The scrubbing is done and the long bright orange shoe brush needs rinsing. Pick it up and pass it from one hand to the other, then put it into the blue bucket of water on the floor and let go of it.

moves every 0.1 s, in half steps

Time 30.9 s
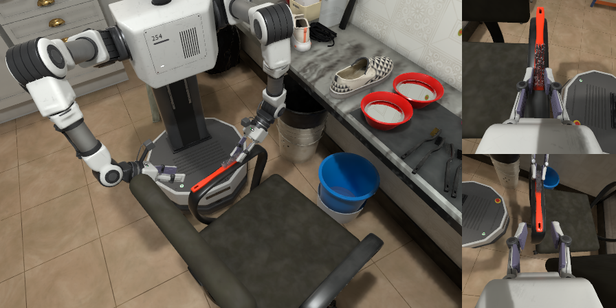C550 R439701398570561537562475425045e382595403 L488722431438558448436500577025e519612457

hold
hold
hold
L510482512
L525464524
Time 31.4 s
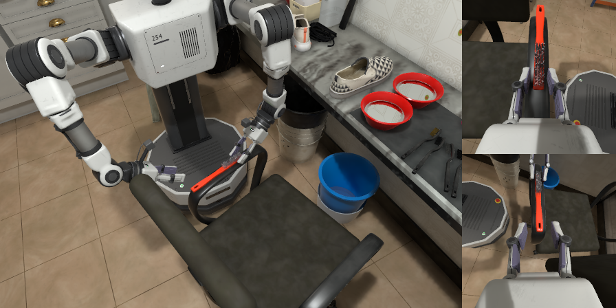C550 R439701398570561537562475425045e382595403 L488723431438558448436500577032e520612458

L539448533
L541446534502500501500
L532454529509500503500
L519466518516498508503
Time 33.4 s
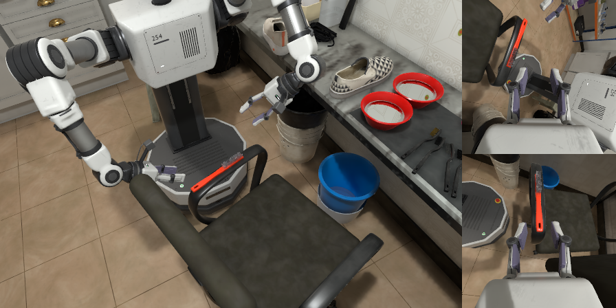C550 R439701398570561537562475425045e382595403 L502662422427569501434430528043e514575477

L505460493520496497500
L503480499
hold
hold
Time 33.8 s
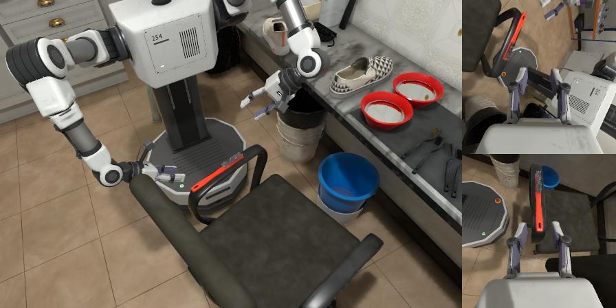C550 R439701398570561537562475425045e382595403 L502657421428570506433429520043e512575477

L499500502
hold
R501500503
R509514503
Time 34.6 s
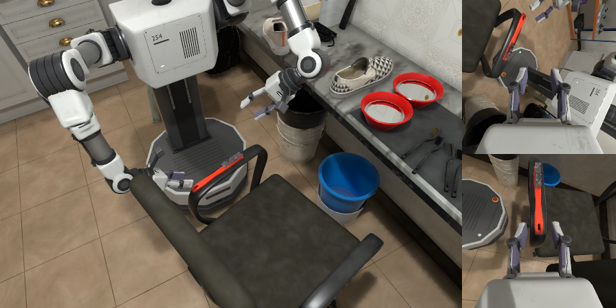C550 R445712399570561538562475426045e391603401 L502657421428569506433429520043e512575477

R534556512
R529544515
R527538514
R524534515
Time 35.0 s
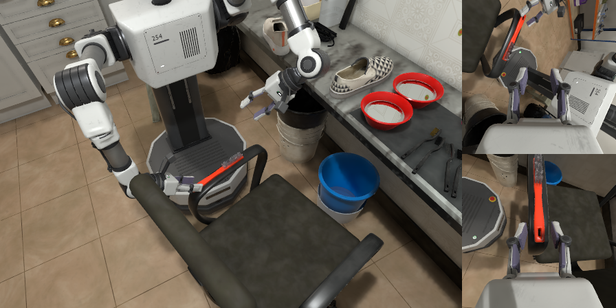C550 R451721401570561538562475426045e401611400 L502657421428569506433429520043e512575477

R521526512
R514516509
hold
hold
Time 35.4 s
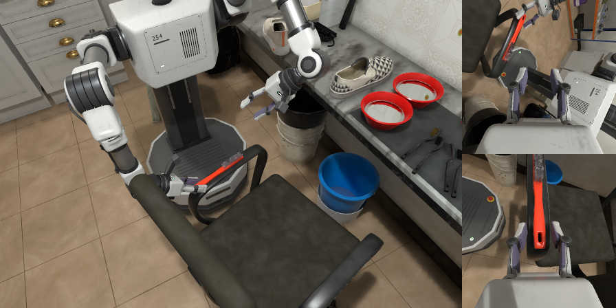C550 R453724402570561538562475425045e405614400 L502657421428569506433429520043e512575477

R499498502500500500460
R499498502500500500460
R499498502500500500460
R503498497498500499466
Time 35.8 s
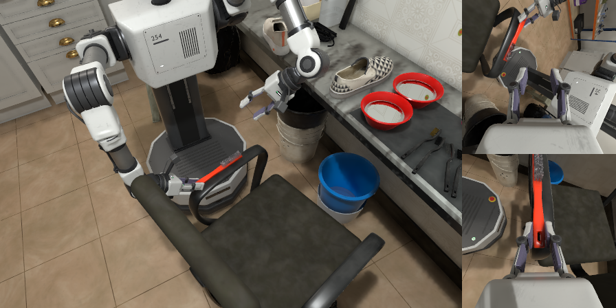C550 R453724403570561538562476425020e405615400 L502656421428569506433429520043e512575477

hold
L501500503
hold
R498484499
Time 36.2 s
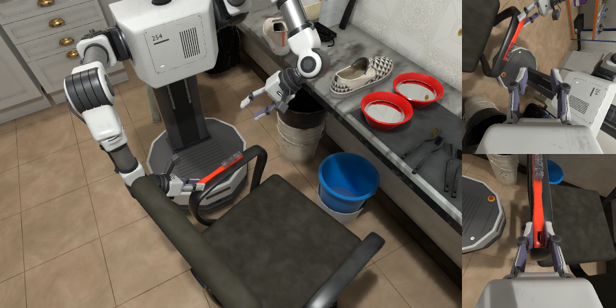C550 R453724403569561538562475426019e405614400 L502657421428569506433429520043e513575477

R494468498
R491454497 L501498503
R489452496
R492466499
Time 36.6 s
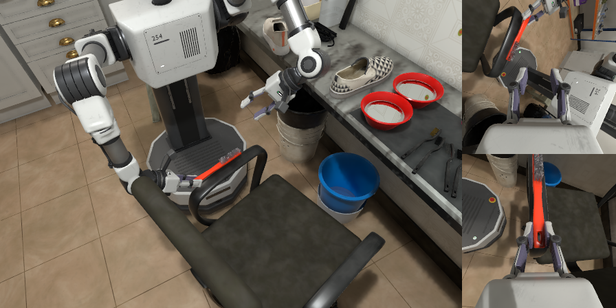C550 R452717402569561538562475426019e402608401 L502657421428569506433429520043e513575477

R496484501
hold
hold
hold
R501480520496494494500
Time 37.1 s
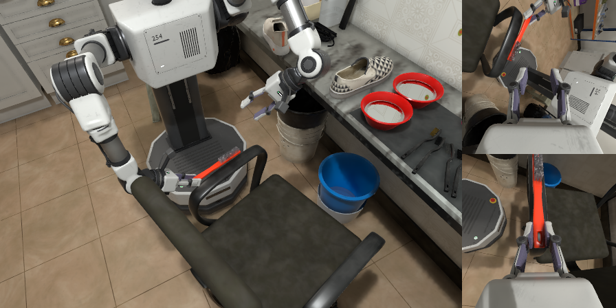C550 R451715401569561538562475426019e401607401 L502657421428569506433429520043e513575477

R503464539489486490500
R510446555484478486500
R519442558483472483500
R530442551483468483500
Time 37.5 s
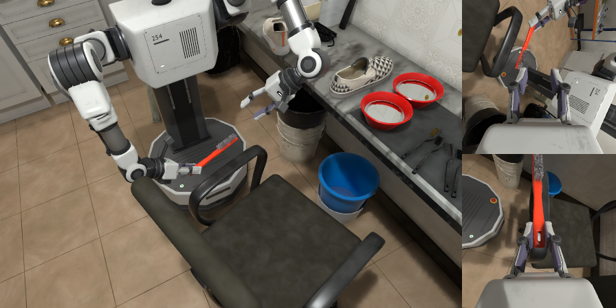C550 R452709408570560540567466434019e403599405 L502657421428569506433429520043e513575477

R535446544482466485500
R538448537482464485500
R537448533482464485500
R537450528484466486500
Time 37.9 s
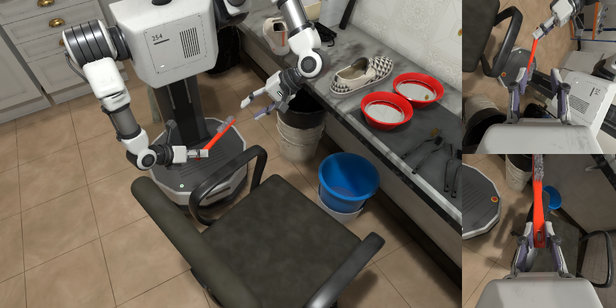C550 R459699416565558548576452455019e413591413 L502657421428569506433429520043e513575477

R535450521484466486500
R534452517485466484500
R536450511485466482500
R536454507487466483500
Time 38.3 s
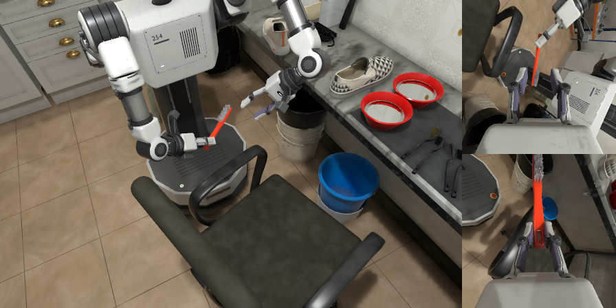C550 R466690420559558556578441479019e420586421 L502657421428569506433429520043e513575477

R538452501486464484500
R537456496486464484500
R539456491487466483500 L498498506501500503500
R541458487489466483500 L499498521505500508500
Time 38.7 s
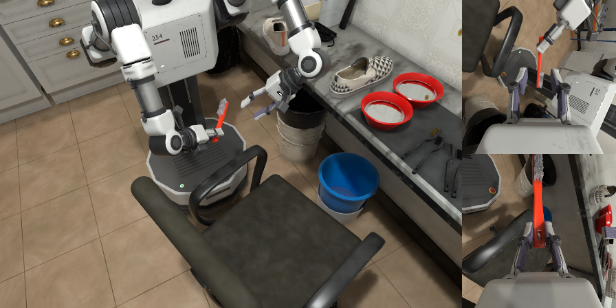C550 R474680420550558564573432505019e427585427 L502657421428569506433428520043e513575477

R539458486490464486500 L497500539510500512500
R539458486488464487500 L479514548517502511500
R539456486488464487500 L457528542521502506500
R533462486490470488500 L450538510520500499500
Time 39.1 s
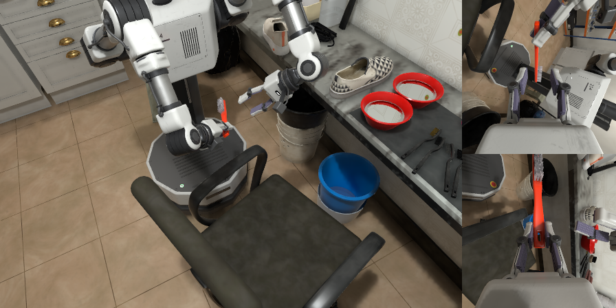C550 R482672417538560571563427527019e432587430 L499659428424563513438423513043e513575477

R525468490491476488500 L459536477511498493500
R515482495495486492500 L478524473
L490508486
hold
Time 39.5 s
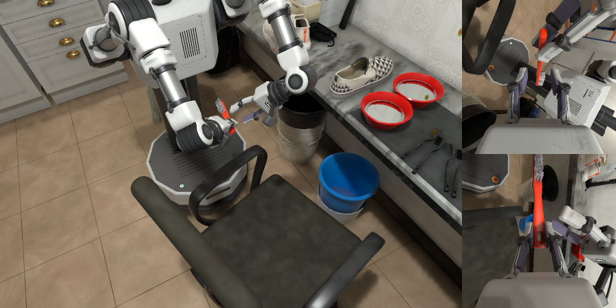C550 R485668415533561572555425537019e434588431 L494664425425565516436424509043e508579472

hold
hold
L489508507
L477516511
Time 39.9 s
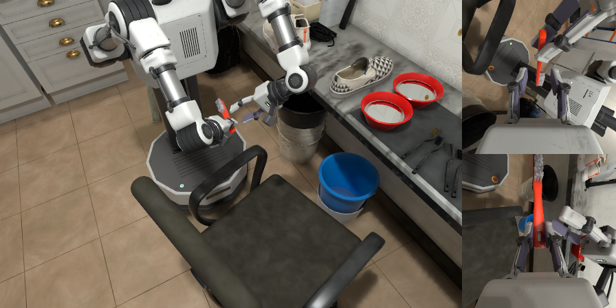C550 R485668415533561572555425537019e434588430 L494664425425565515436424509043e507579472

L467522514
L466522513
L466524511
L469524510
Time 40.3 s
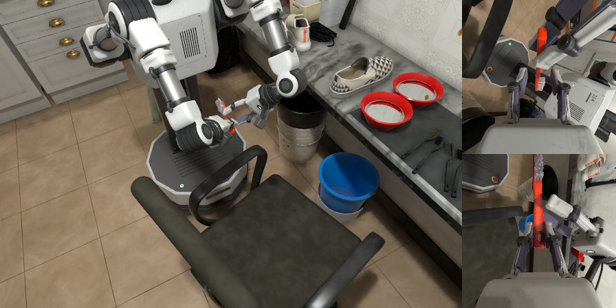C550 R485668415533561572555425537019e434588430 L488669427425565515436424509043e502579470

L474522508
L479518505
L488510504
hold
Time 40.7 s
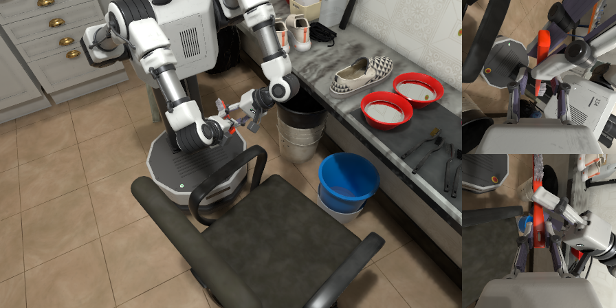C550 R485668415534561572555425537019e434588430 L483673428425565515436424509043e499581469

hold
L499498502500500500460
L497498501500500500460
L497498501500500500460
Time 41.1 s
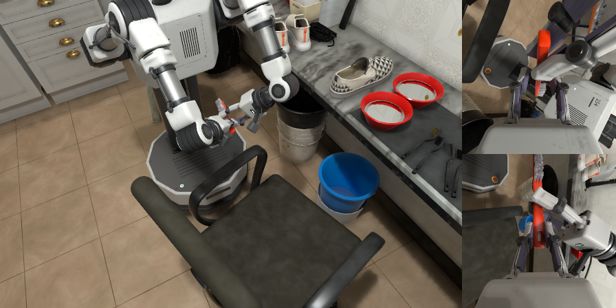C550 R485668415534561572555425537019e434588430 L483673428425565515436424509030e499581469

L499498502500500500470
R499498502 L499498502
hold
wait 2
R499498502500500500524
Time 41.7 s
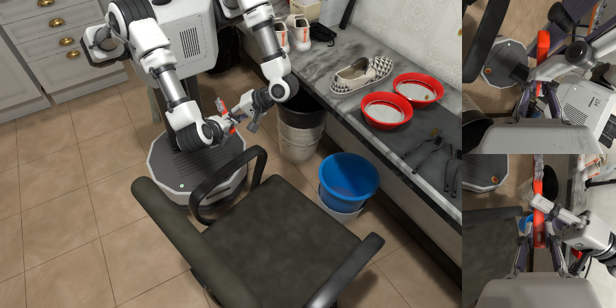C550 R485668415533560572555425537019e434588430 L483673428425565515436424509009e499581469

hold
hold
hold
hold
hold
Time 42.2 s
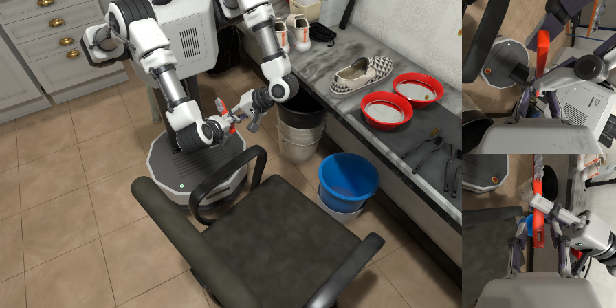C550 R485668415533560572555425537043e434588430 L483673428425565515436424509009e499581469

R494490494
R484474475
R477460458
R473456450
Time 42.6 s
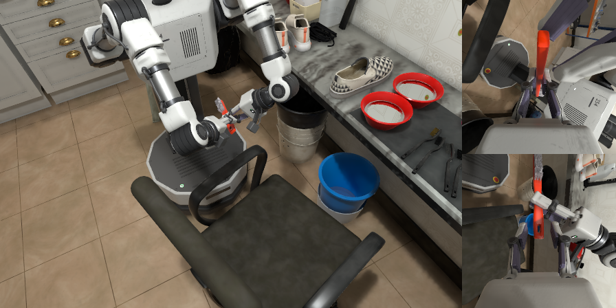C550 R483663410533560572555425537043e431587428 L483673428425565515436424509009e499581469

R466460464501502498500 L506496506499504502500
R456468493499506496500 L523492513496512505500
R439474523499506496500 L546486521492524510500
R422478546501506496500 L562482529490534511500
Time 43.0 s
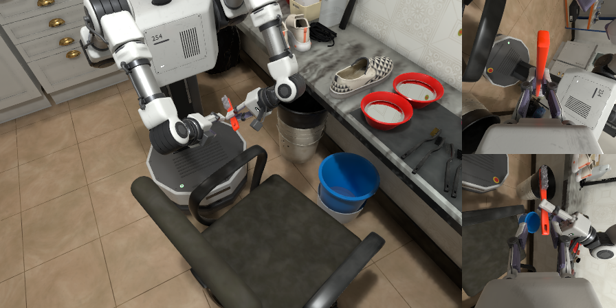C550 R474658408537559571554424535043e423582427 L489671430424562521440422518009e503581469

R409478559501504498500 L573480533487538512500
R403478563501504498500 L578480532487540512500
R404478565500502500500 L580480533487540512500
R406480566500502500500 L580480533488542510500
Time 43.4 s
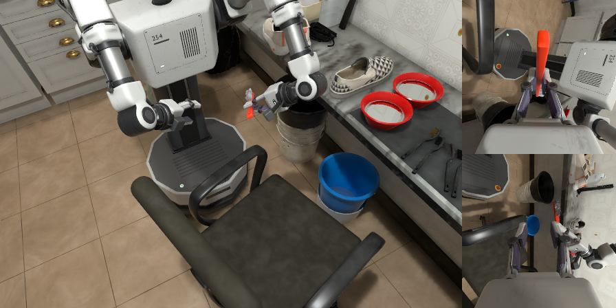C550 R456654420541558570554423533043e410569433 L503668436426558534454420538009e516583471

R405480568 L580480531488542510500
R407480570498502499500 L578478530488542510500
R414482567 L575478527488542509500
R428484559498500499500 L571478526488542509500
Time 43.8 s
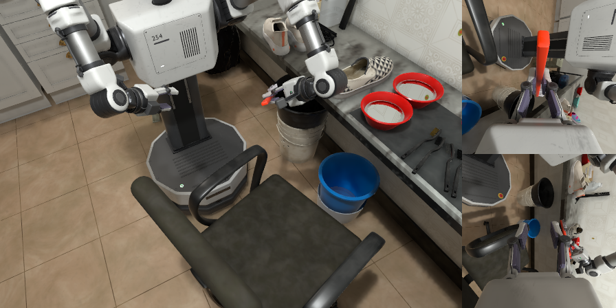C550 R439651432543559568554422532043e392559438 L518664441433557548472421555009e524586473

R448490543 L568480523488542509500
R473494522 L567484522488542510500
L561488520490540509500
R499500502 L553492517491534507500
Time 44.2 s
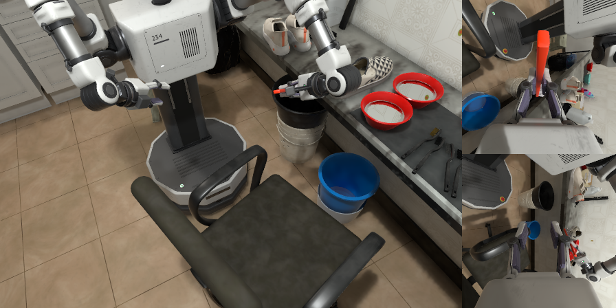C550 R434650436543559568554422533043e383557441 L530661445444557559492425565009e529589473

L536496513494524506500
L518498509497514503500
hold
hold
